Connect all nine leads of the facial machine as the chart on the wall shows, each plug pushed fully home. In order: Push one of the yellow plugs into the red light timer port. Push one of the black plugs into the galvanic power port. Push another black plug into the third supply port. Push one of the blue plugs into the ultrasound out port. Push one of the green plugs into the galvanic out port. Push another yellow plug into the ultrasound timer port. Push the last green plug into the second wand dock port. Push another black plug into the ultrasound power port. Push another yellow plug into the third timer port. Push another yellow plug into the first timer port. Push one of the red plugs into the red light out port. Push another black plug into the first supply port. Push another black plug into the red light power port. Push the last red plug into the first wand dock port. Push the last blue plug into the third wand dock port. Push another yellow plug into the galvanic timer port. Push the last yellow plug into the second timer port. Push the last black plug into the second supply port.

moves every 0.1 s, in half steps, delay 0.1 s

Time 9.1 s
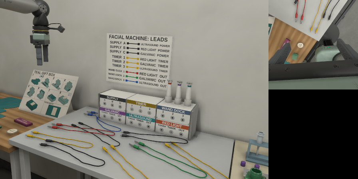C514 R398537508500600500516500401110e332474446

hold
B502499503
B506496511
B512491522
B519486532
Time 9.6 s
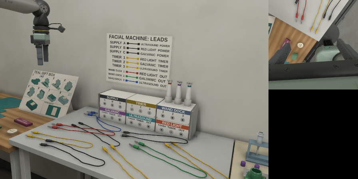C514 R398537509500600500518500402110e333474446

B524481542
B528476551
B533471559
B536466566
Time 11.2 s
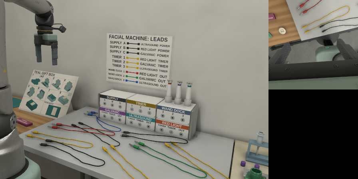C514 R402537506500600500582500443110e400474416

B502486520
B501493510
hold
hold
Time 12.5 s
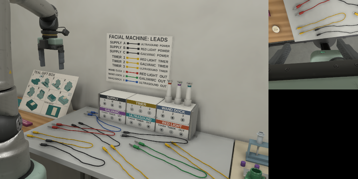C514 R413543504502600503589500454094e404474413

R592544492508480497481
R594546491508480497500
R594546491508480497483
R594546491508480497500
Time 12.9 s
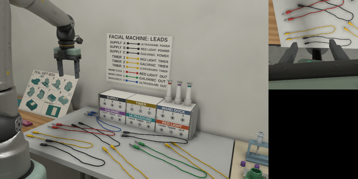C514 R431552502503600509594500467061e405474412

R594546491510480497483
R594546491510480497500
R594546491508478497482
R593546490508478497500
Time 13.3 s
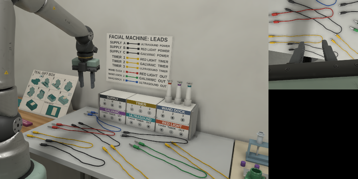C514 R455563500502599516599501484023e408474419

R593546490510480497500
R594546491510480497500
R594546493509480499500
R592546492509478499500
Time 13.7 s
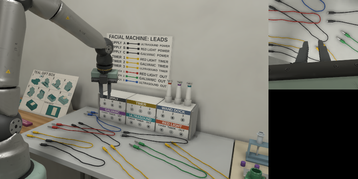C514 R473573498500597523600500497023e412476427

R593546490509478499500
R593546490509480499500
R592546492509480499500e569536554
R593546490508478501500
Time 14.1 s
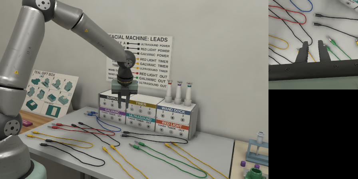C514 R496584496495595529599500515023e428484444

R591548490508478501500
R591546490508480501500
R590544492510480502500
R592546492510480502500
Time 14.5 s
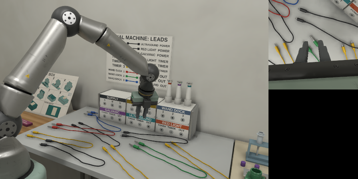C514 R516594494488593534595501531023e448496450

R593548490508480501500
R591548490507480503500
R586548490507480503500e587588499
R575548492507482503500e573586495
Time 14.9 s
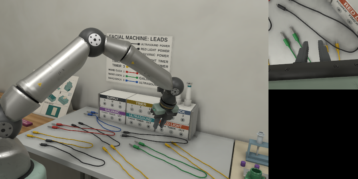C514 R537605491480591537589501546023e469514450

R559544494507486503500e559578492
R538538496504492500500
R520532499503496499500
R506518500
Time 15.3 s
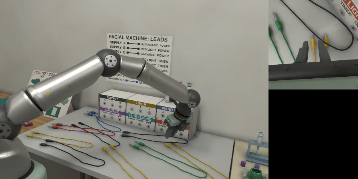C514 R546614490476589538585500553023e478527449

hold
R500500500
hold
R500504500
R494516500
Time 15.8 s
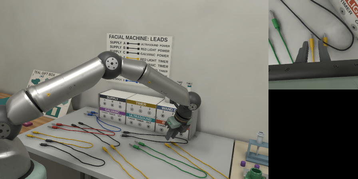C514 R546615490476589539585500553023e479527449

R490530503
R492538503
R496536500
R498526499
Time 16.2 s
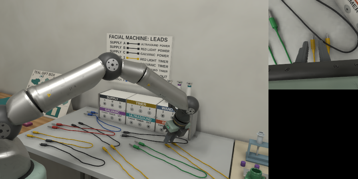C514 R545620491476589539585500553023e479529450

R500514500499500502500
R500506500
hold
R500500500500500500477
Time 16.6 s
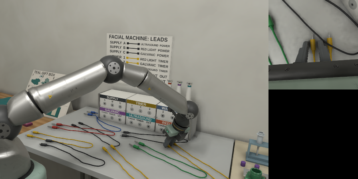C514 R544624491476589538585501553023e480531450

hold
hold
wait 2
R500498500
R500492500
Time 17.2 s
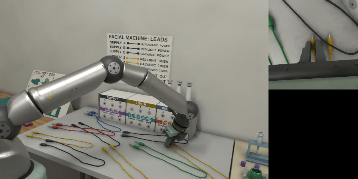C514 R544624491476589538585501553010e480531450

R499482502
R500474504
R502472505500510500500
R502472505501520498500
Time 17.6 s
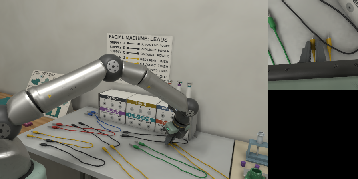C514 R544620491476589538585501552010e479528450

R501472509501528498500
R501472513500532500500
R504476517500534500500
R504478521500536500500
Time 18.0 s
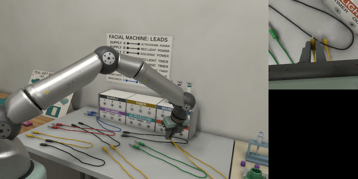C514 R545615493484589543594500535010e475522450

R502484527500536500500e472478521
R501490529500536500500
R501498529500536500500
R503502529500536500500
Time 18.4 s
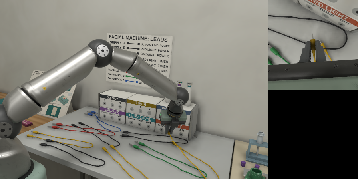C514 R545611500498589545600500504010e468516455

R504508528498534499500
R504514528498534499500
R505518524500536500500
R509520519501536498500
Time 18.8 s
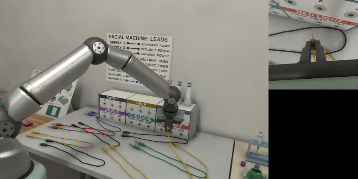C514 R546613505509589544598500481010e465516459

R509520515501530498500
R506520511500524500500
R507520509500516500500
R504520510500508500500
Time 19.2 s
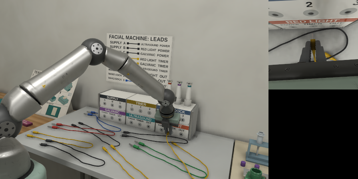C514 R548618509520589541590500457010e462519464

R502514505500504500500
R501504503
hold
R500500500
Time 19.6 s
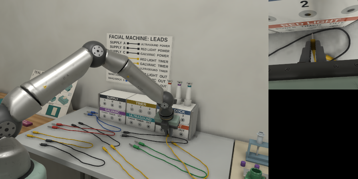C514 R549620510521589540589500454010e463520465

hold
R501500503
R502500505
R504500510
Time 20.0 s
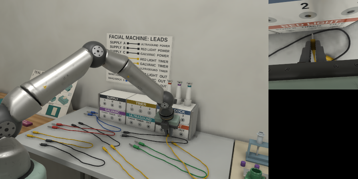C514 R549620510521589540589500454010e463520465

R505498513e500512511
R507500516e499514513
R508500518
R509500519
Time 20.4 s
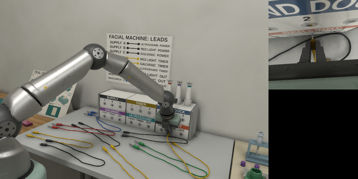C514 R550620513521589540589500454010e463522467

R509500519
R511500520
R512500524
hold
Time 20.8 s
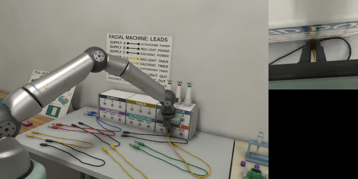C514 R552620516520590539589500455010e464525468

hold
R504500506
R500500496
R496500494
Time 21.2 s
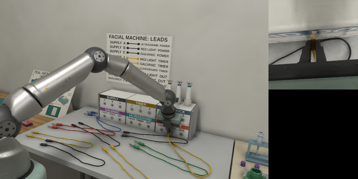C514 R552620516521589540589500455010e463525468

hold
hold
R497500497499498502513
R498500499
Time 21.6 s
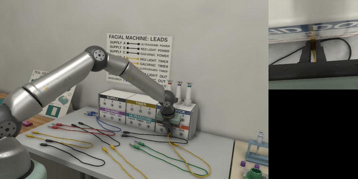C514 R552620516521589541589500454010e463524468

R498498499
R499494497
R495482491
R490470487
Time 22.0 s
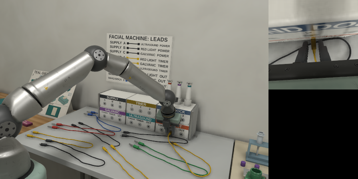C514 R551618515520589540589500455023e463523467

R487468490500488500500
R483474495500476500500
R476480496500470500500
R468482500500466500500
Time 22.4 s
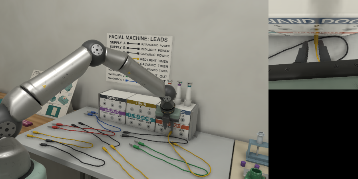C514 R548613513516589543594500466023e462519465

R464484503500464500500e497488490
R462488504500464500500
R461494506499464502500
R461496506499464502500
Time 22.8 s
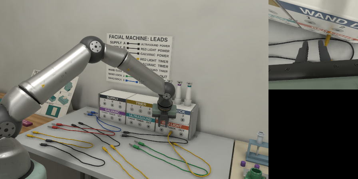C514 R538609514502589545600500496023e462515461

R462496508500464500500
R462496508500464500500
R463500506499464502500
R461502506499464502500
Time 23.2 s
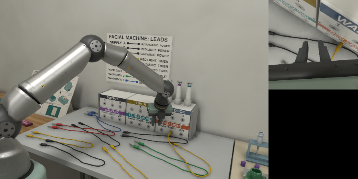C514 R531609516491589544598500521023e462514460

R460500507500464500500
R462498508500464500500
R463500506500464500500
R463502506500464500500e496504509
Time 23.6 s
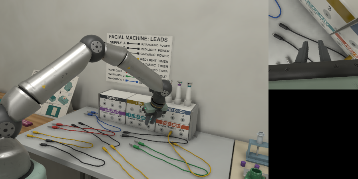C514 R521609517478589539587500550023e462514460

R463500506499466502500e495506511
R463500506499466502500e496504509
R464500504500464500500
R463500506500464500500
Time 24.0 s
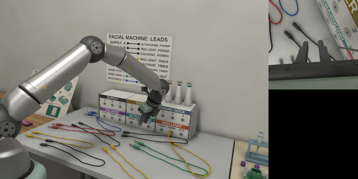C514 R513609519468589531570500572023e461515462

R463502506500464500500
R464502504500464500500
R463502506500464500500
R463504506499464502500
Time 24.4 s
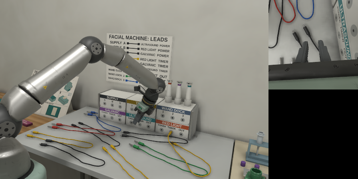C514 R506609520461589523550500586023e460516464

R465506505499464502500
R466506503500466500500
R471508503500470500500
R477512504500474500500
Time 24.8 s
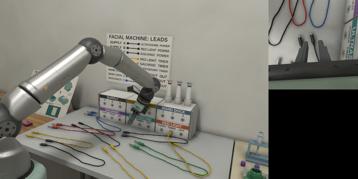C514 R498610521456589511526500597023e459517466

R484518502500484500500
R487520501500492500500
R494512500e496506509
hold
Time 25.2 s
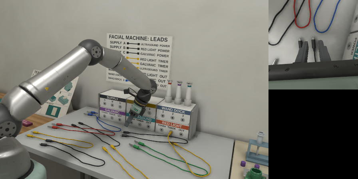C514 R495614521455589506514500599023e458519469

R500500500
hold
R499504502
R500518500
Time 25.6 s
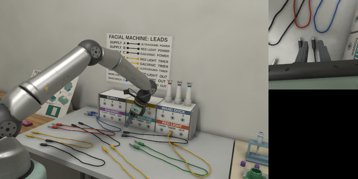C514 R495614521455589506515500599023e458519469

R500532500
R500540500
R500538500
R500526500
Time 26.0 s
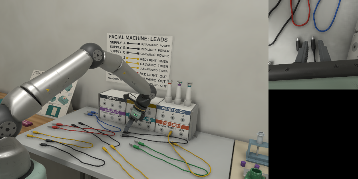C514 R495622521455589506515500599023e460523470

R500514500
hold
hold
R500500500500500500477
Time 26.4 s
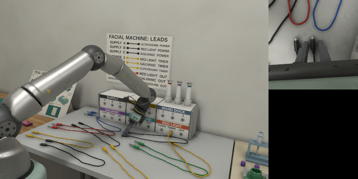C514 R495624521455589506515500599023e460524471

hold
hold
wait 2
R500498500
R500494500
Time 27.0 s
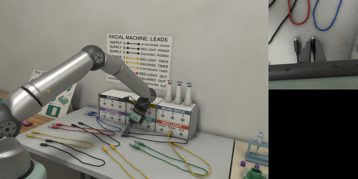C514 R495624521455589506515500599010e460524471

R499482502
R497472503500502500500
R494468504500510500500
R493470506500520500500
